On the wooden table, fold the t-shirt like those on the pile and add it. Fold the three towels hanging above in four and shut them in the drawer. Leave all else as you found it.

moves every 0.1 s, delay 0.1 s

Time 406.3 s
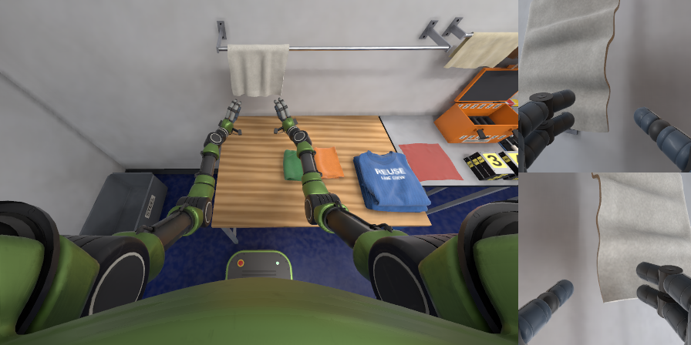C560 R520645434452457576501413451055t500464645i512536646m488536646e552640297 L471646432546457578500587549054t500536645i512465647m488465647e444641294 E500560

R500486521508500500500t500500501i500500501m500500501 L500486520508500500500t500500501
R500487522508500500500i500499500m500499500 L500487521508500500500t500494499i500505499m500505499
R501487521508500500500t500499500m500499500 L500487521508499500500t500497500i500503500m500503500
R501483516507501500500i500498500 L499484516507499501500t500491498i500507499m500507499
R501479509506501500500t500502500i500497500m500497500 L499480509506499501500t500499500i500502500m500502500
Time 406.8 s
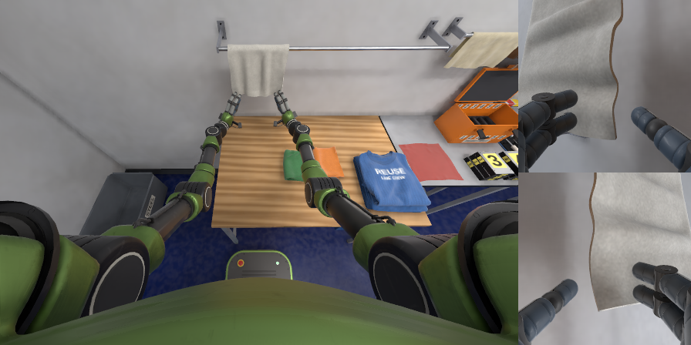C560 R520641443452449571501418443049t500467646i512533647m488533647e551630309 L471641440546449573500582557047t500532645i512468646m488468646e444633305 E500560

R500476501t500507499i500495499m500495499 L499476502
R500475495t500502500i500497500m500497500 L499475496t500501500
R500479491t500508498i500493499m500493499 L500479491i500501500m500501500
R500484489t500499500i500500501m500500501 L500485489t500499500i500501500
Rt500498501 L500490491
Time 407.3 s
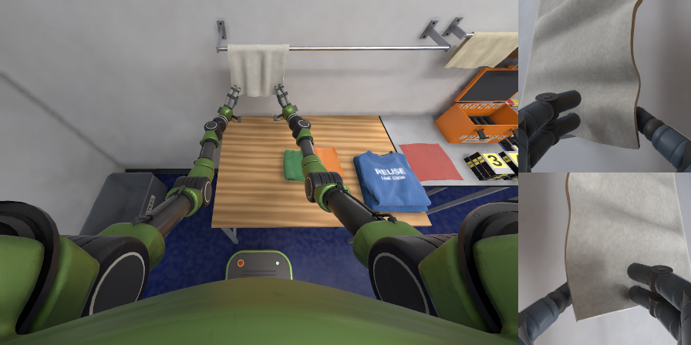C560 R520633444452445569501421438039t500472645i512528646m488528646e551629310 L470633442546446570499579561043t500530645i512471646m488471646e444632307 E500560

R500494494m500502500
Ri500501500m500501500
hold
hold
hold
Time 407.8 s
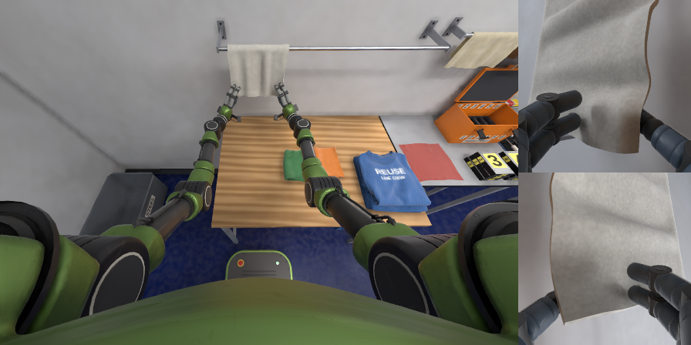C560 R520631443453446569501421438041t500470646i512529647m488529647e551631308 L470631440546446570499579561041t500530645i512471646m488471646e444634304 E500560

hold
hold
R501497497
L501498497
hold
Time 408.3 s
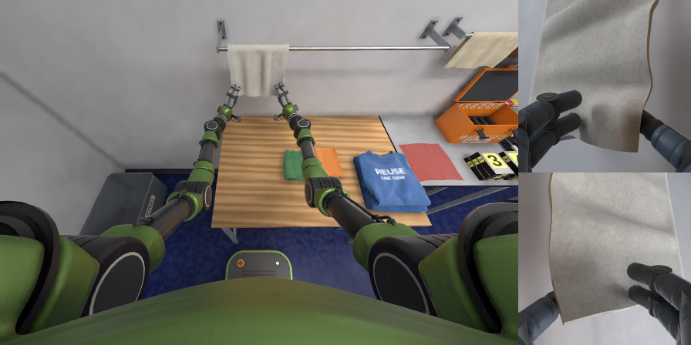C560 R520631443453445569501421438042t500470646i512529647m488529647e551631308 L470631440546446570499579562041t500530645i512471646m488471646e444634304 E500560

R500497497
hold
L500498498
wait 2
R500500498t500503499i500497499m500497499 Lt500495499i500504499m500504499
Rt500510497i500492498m500492498 L500499499t500483495i500513497m500513497
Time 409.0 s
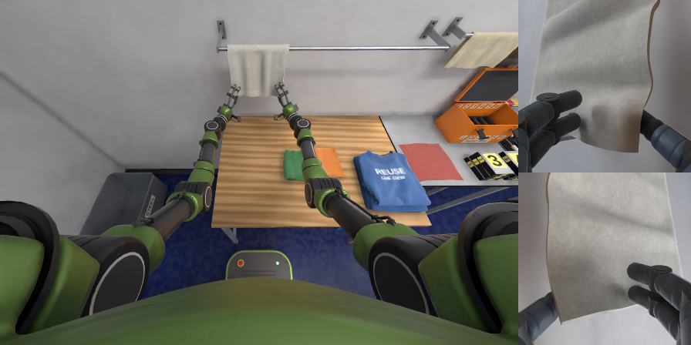C560 R520630442453445569501421438042t500470646i512529647m488529647e551632307 L471631440546446570499579562041t500530645i512471646m488471646e444634304 E500560

R500501499t500503499i500497499m500497499 Lt500471488i500522493m500522493
R500501499t500512497i500491498m500491498 Lt500469485i500526491m500526491
R500502499t500522492i500482495m500482495 L499499499t500479490i500520493m500520493
R500502499t500531485i500475491m500475491 Lt500492499i500511498m500510498
Rt500525487i500478491m500478491 L499499499t500497501i500506500m500505500
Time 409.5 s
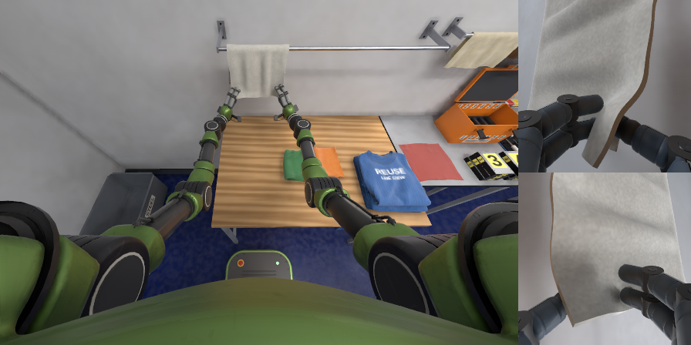C560 R520631443453445569501421438015t500485642i512517644m488517644e551631308 L471631440546446570499579562000t500504636i512491641m488492641e444634304 E500560

R500501499t500516493i500485495m500484495 Lt500499502i500504500m500503500
R500502499t500514494i500486496m500485495 L500500499t500500502i500503500m500502500
R500502499t500517492i500485494m500483493 L500501500i500504500m500503500
R500502500t500519490i500483493m500481492 L500501500t500498501i500505499
R500501500t500520489i500482492 L500501500t500495499i500508497m500507498
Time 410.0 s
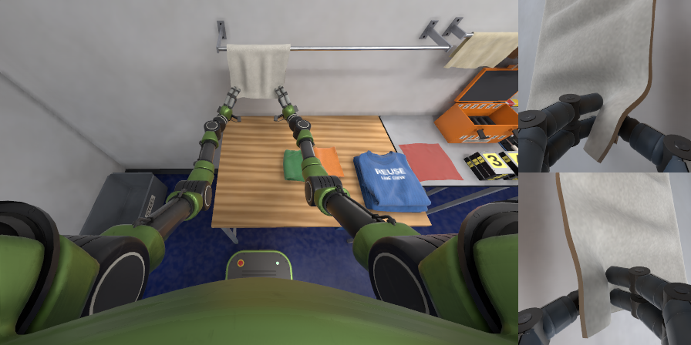C560 R520633443453445569501421438000t500493640i512509643m488510644e551631309 L470632441546446570499579562000t500505640i512490645m488491644e444633305 E500560

R500501500t500521488i500481491m500480490 L500501500t500489495i500513494m500512495
R500501500i500481491m500479490 L500501501t500486493i500516493m500514494
R500500501 L500501501t500480487i500522489m500520490
R500500501i500481491 L501501501t500479486m500521489
Rt500522487 Lt500479487m500520490
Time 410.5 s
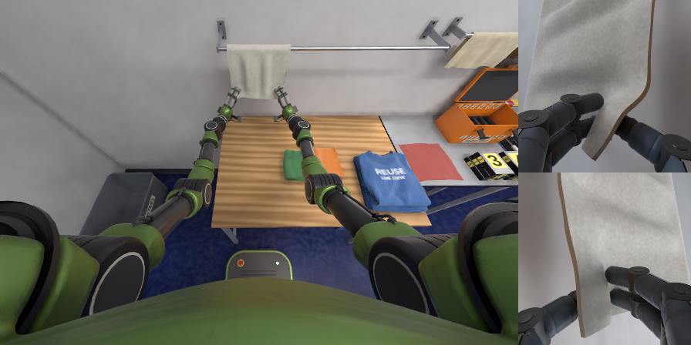C560 R520634444453445569501421438000t500493640i512509643m488510644e551629310 L470633442546446570499579562000t500504640i512491645m488493644e444632306 E500560

R500499499 Lt500480488m500519490
hold
hold
Lt500479486i500522488m500520489
hold
Lt500478486
hold
R500498498
Li500523488
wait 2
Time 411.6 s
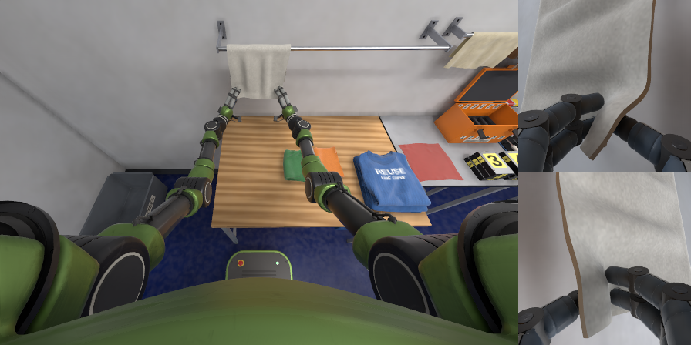C560 R520634445453445569501421438000t500493640i512509643m488510644e551629311 L470633442546446570499579562000t500504640i512491645m488493644e444631307 E500560

R499496493499499500500 L500496494499500500500
R500493486497499500500 L500493488497500500500
R500489476496499500500 L500489479496500500500
R501484469495500500500 L500485471494500500500
R502481464494501500500 L500482467494500500500
R502479463493501500500 L499481465494500500500
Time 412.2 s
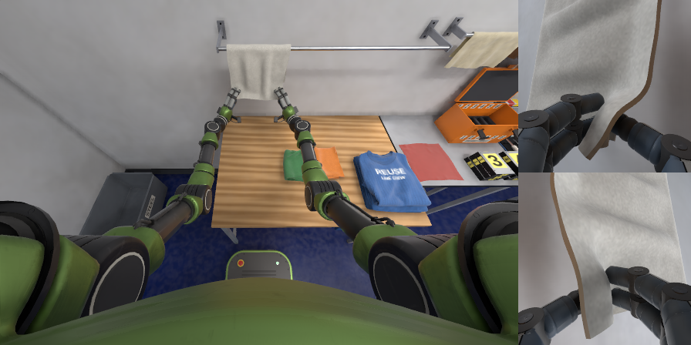C560 R520632439452448570502419441000t500493640i512509643m488510644e551635303 L471631438546448572499581559000t500504640i512491645m488493644e444637300 E500560

R502479463493501500500 L499481466494500499500
R502480464494501500500 L499481466494500499500
R502480464494500500500i500481491 L499480466493500500500
R502479464494500500500 L499480465493500500500
R502478464494500500500 L499479465494499500500
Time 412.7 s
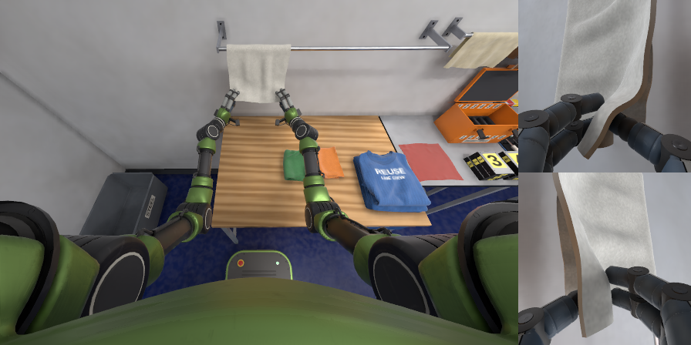C560 R521625426452455575501414449000t500493640i512509643m488510644e552644289 L471624425546455576500586551000t500504640i512491645m488493644e444645288 E500560

R502477464494500500500 L499479465494499500500
R502477465494500500500m500478489 L499478465494500500500
R502477465494500500500 L499477466494500500500
R502477466494500500500i500481490 L499477466494500500500
R502476466494500500500 L500477466495500500500
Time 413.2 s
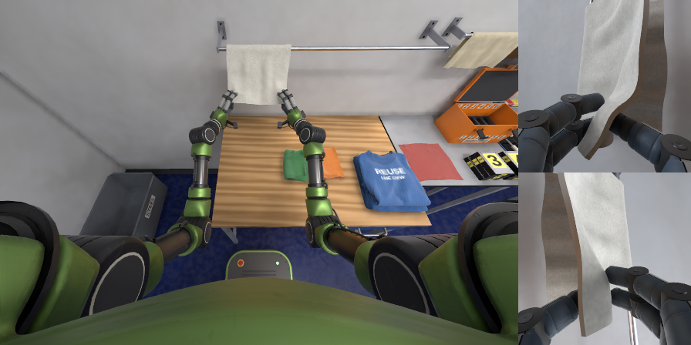C560 R521617413452462579501410456000t500493641i512509644m488510644e552649279 L470617413546462580499590543000t500504640i512491645m488493644e444649278 E500560

R501476466494500500500 L500477465495500500500
R501477465494500500500 L500478465494500500500
R501478465494500500500 L500478464494500500500
R501478464495500500500 L500479464494500500500
R501479464495500500500 L500479464495500500500
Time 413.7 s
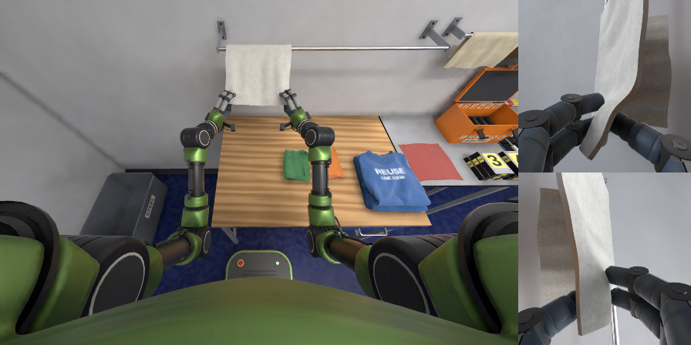C560 R522608400452468582500407464000t500492641i512509644m488510644e553651273 L470609400546469583499593536000t500504640i512491645m488493644e444651271 E500560

R501478464496500500500 L501479464496501500500
R501479464496500500500 L501479464496501500500
R502479464496499500500 L501479464496501500500
R501480464496499500500 L501480464495500500500
R502482463495499500500 L501481463495500500500
